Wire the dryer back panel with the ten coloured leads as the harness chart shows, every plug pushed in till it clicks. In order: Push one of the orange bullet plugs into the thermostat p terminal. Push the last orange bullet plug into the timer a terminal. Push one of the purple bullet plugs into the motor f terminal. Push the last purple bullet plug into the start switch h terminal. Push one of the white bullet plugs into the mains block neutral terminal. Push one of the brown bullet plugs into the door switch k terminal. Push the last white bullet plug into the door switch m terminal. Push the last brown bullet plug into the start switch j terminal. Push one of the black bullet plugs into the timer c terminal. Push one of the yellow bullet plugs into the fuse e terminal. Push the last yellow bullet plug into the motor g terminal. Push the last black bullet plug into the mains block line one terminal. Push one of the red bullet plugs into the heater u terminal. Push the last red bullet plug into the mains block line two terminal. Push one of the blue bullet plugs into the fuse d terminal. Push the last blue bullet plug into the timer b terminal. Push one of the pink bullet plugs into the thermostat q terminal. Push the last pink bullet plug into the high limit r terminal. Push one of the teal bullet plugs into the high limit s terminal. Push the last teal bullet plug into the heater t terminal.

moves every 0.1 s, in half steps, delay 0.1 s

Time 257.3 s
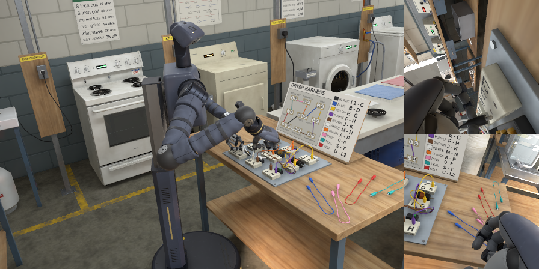C522 R550649557491594533596500527014t517527606i517567608m507544574r490541566l478539560e460638530 L538705684569545444565494576001t519465607i523444608m507454562r490456555l478457550e474650783

L498506501
Lt503488493i499513491r500500501l501501501
L501504502t504485492i499515490
L501504502t505483490i501516489
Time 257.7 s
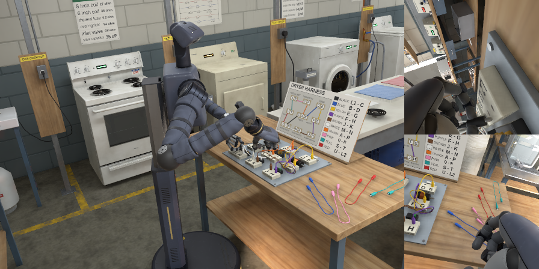C522 R550649557491594533596499527014t517527606i517567608m507544574r490541566l478539560e460638530 L538705683569545444565494576001t517465606i520444608m507454562r490456555l478458550e474651783

Lt505480488i504518487
Lt505477486i505520485
L499498498t505476485i505521484
L499494498500500500500
